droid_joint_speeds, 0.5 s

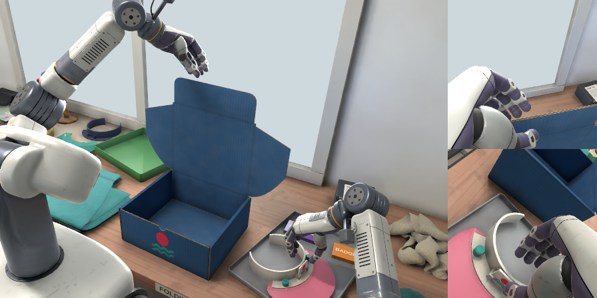R joints 66 62 -45 89 112 -97 -61, 503 -333 89, 0 0 -100, 0 100 0, 33, tips 15 23 124, 21 71 125, 4 71 126, -12 71 122, -28 73 109. L joints 120 22 -64 64 88 -84 65, 610 38 469, 7 -60 -80, -100 -6 -3, 23, tips 15 -28 124, 21 -66 125, 4 -66 125, -12 -66 122, -27 -68 109. Torso joints 515. Camera -184 -413 739, 80 37 -48, 45 -89 6

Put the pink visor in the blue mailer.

[-0.16, 0.02, -0.01, 0.02, -0.04, 0.14, -0.08, 0.66, 0.000, 0.000, 0.000, 0.000, 0.000, 0.000, 0.000, 0.000, 0.000, 0.000, 0.000, 0.000, 0.000, 0.000, 0.000, 0.00, 0.00, 0.00, 0.00, 0.00, 0.00, 0.00, 0.76, 0.000, 0.000, 0.000, 0.000, 0.000, 0.000, 0.000, 0.000, 0.000, 0.000, 0.000, 0.000, 0.000, 0.000, 0.000, 0.000]
